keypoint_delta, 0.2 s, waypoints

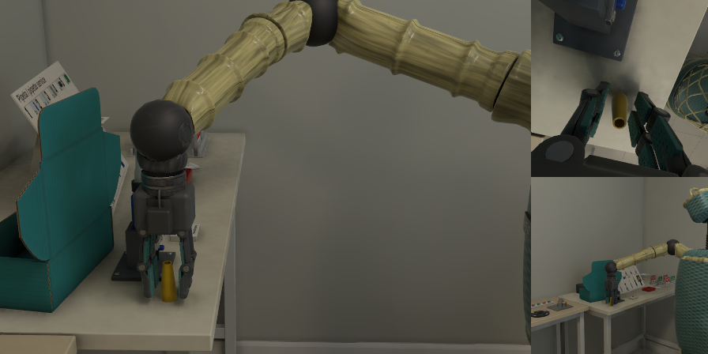R -143 453 894, 0 100 0, 100 0 -5, 39. Camera 485, 0 31 95, 100 -1 0

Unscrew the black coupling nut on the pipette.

R500456500500501507499501495
